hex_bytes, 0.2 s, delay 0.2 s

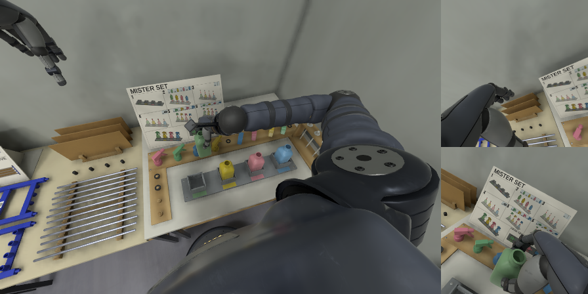R -67 475 353, -24 97 -8, -35 -1 94, 45, tips 16 16 125, 24 76 125, 7 76 125, -10 43 56, -22 42 51. L -369 193 350, 0 100 0, 52 0 -85, 96, tips 15 12 123, 21 -106 124, 4 -106 125, -13 -107 122, -28 -104 102. Base. Head -31 56. Camera 682, 0 83 56, 100 0 0

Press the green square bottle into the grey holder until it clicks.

8F36719507E6801832AEF800800800800800800800800800800800800800800800800800800800800800000800800800800800800800800800800800800800800800800800800800800
